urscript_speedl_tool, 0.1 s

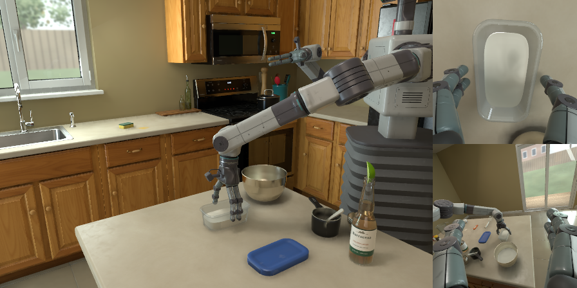R 292 36 1442, -67 8 -74, -72 17 67, 126, tips 0 -75 146, 12 74 147, -12 74 147. L 20 497 993, -9 99 -5, -49 0 87, 115, tips 0 67 146, 12 -65 147, -12 -66 147. Camera 553, 0 27 96, 100 2 0

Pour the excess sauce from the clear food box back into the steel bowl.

speedl(in_tool([0.000, 0.000, 0.000, 0.00, 0.00, 0.00]), a=5) # right
rq_move(0) # right
set_thumb([0.000, 0.000, 0.000]) # right
set_index([0.000, 0.000, 0.000]) # right
set_middle([0.000, 0.000, 0.000]) # right
speedl(in_tool([0.000, 0.000, 0.000, 0.00, 0.00, 0.00]), a=5) # left
rq_move(32) # left
set_thumb([0.000, -0.049, -0.001]) # left
set_index([0.000, 0.053, 0.001]) # left
set_middle([0.000, 0.043, 0.001]) # left
